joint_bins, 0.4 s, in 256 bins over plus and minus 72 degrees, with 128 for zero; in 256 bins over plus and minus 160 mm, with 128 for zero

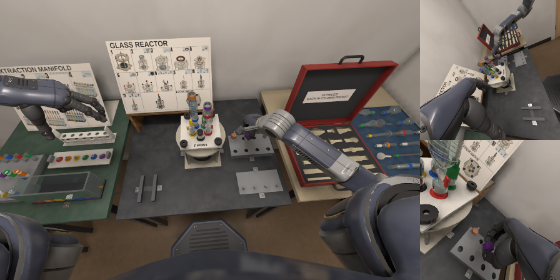R joints 66 52 -97 107 29 -66 40, 484 -199 140, 0 0 -100, 99 11 0, 16, tips 15 30 124, 23 60 125, 6 62 125, -10 43 55, -22 42 51. L joints 79 79 -52 104 112 -100 -34, 369 295 404, 0 0 -100, -44 90 0, 96, tips 15 11 123, 24 -105 124, 6 -105 125, -10 -40 66, -22 -39 59. Torso joints 645. Base. Camera 102 -6 718, 53 -5 -84, -8 -100 0

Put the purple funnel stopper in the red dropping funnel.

104 150 156 135 158 107 125 2 129 130 127 127 127 127 128 127 127 128 128 128 128 128 128 128 128 128 128 128 128 128 255 128 128 128 128 128 128 128 128 128 128 128 128 128 128 128 129 128 128 128
